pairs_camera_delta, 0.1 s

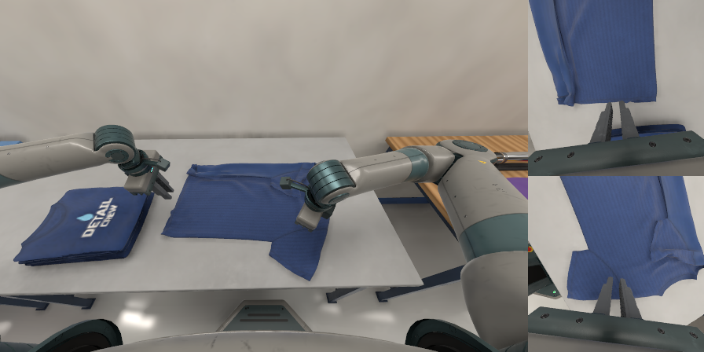R 131 141 569, 1 50 87, 52 -74 43, 16. L -343 61 629, 0 52 86, 0 86 -52, 16. Base. Head 0 48. Camera 1433, 0 -66 -75

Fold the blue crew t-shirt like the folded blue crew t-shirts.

R: position x=+0 y=+3 z=-8 rotation rx=+0.5 ry=+0.0 rz=-0.1 | L: position x=+0 y=+3 z=-8 rotation rx=+0.5 ry=+0.0 rz=+0.0 | base forward=-41 left=+0 turn_left=+0.1 | head pan=+0.0 tilt=-0.1
